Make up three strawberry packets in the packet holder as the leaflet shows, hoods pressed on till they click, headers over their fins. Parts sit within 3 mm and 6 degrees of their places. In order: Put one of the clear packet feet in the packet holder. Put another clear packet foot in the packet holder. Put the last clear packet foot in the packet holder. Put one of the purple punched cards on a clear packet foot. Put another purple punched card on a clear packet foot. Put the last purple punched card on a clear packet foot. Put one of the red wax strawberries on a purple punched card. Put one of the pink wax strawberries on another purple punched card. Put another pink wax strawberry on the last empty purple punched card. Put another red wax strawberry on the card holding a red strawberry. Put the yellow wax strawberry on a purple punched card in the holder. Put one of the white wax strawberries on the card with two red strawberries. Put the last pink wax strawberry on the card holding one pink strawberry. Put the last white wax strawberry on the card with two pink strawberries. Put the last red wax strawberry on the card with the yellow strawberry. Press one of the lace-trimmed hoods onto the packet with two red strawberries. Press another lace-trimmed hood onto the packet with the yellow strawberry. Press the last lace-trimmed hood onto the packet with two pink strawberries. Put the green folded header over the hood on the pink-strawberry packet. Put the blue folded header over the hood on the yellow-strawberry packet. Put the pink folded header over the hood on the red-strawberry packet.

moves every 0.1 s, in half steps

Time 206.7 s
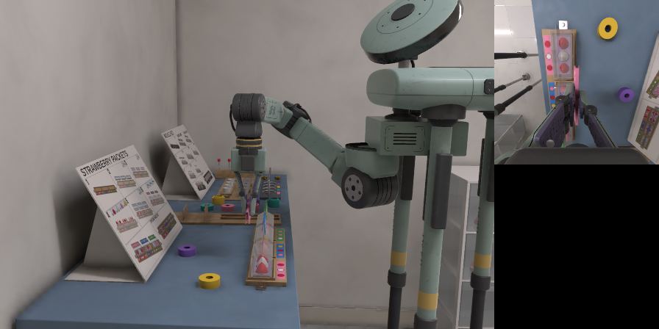C509 R501570532500600501400500507006e531523616

R535508428e447498458
R528512444498500500500e456506464
R518514466e463522479
R509514484e474526491
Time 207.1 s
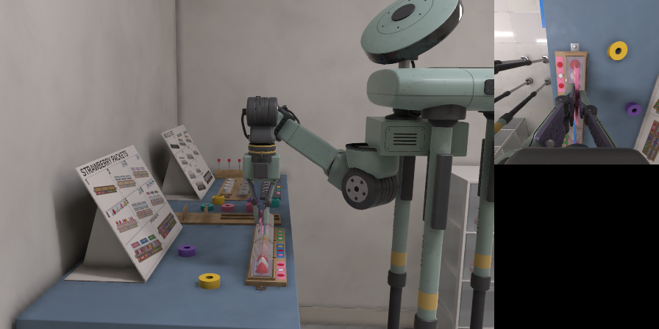C509 R508573520500600501400500508006e520524608

R503510493
hold
hold
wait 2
R500502500
